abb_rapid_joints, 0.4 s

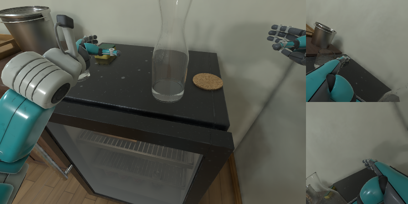R joints 79 57 -53 96 -88 22 -99, 471 -121 1075, 26 97 0, 97 -26 0, 63, tips 10 -25 70, 14 88 70, 2 88 71, -8 88 68, -21 83 54. L joints 41 44 -6 129 22 -69 119, 430 191 1046, 80 -60 -10, -60 -80 1, 63, tips 10 25 70, 14 -87 70, 3 -88 71, -8 -88 68, -20 -82 55. Torso joints 267. Camera 137 20 1165, 73 18 -66, 24 -97 0
T_ROB_R: MoveAbsJ [79.5,56.9,-53.2,95.9,-88.1,22.2,-99.3], vmax, fine, tool0;
T_ROB_R: g_MoveTo 63.4;
T_ROB_R: Set_thumb [9.9,-24.8,69.8];
T_ROB_R: Set_index [14.0,87.6,70.3];
T_ROB_R: Set_middle [2.5,88.3,70.5];
T_ROB_R: Set_ring [-8.4,88.0,68.5];
T_ROB_R: Set_little [-20.6,83.3,54.0];
T_ROB_L: MoveAbsJ [41.4,44.4,-6.2,129.2,21.7,-69.3,119.4], vmax, fine, tool0;
T_ROB_L: g_MoveTo 63.4;
T_ROB_L: Set_thumb [9.6,24.7,69.5];
T_ROB_L: Set_index [13.7,-87.2,70.0];
T_ROB_L: Set_middle [2.7,-87.7,70.7];
T_ROB_L: Set_ring [-8.1,-87.9,67.9];
T_ROB_L: Set_little [-20.1,-82.3,55.3];
Set_torso [267.0];

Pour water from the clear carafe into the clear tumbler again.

T_ROB_R: MoveAbsJ [79.6,56.8,-53.2,95.7,-88.1,22.3,-99.2], vmax, fine, tool0;
T_ROB_R: Set_thumb [10.0,-25.1,69.3];
T_ROB_R: Set_ring [-8.3,88.2,68.4];
T_ROB_R: Set_little [-21.0,83.3,53.8];
T_ROB_L: MoveAbsJ [21.4,57.4,13.5,120.4,37.8,-56.7,109.2], vmax, fine, tool0;
T_ROB_L: Set_thumb [9.6,24.7,69.4];
T_ROB_L: Set_index [13.6,-87.8,70.5];
T_ROB_L: Set_middle [2.7,-88.3,71.2];
T_ROB_L: Set_little [-20.2,-83.4,54.7];
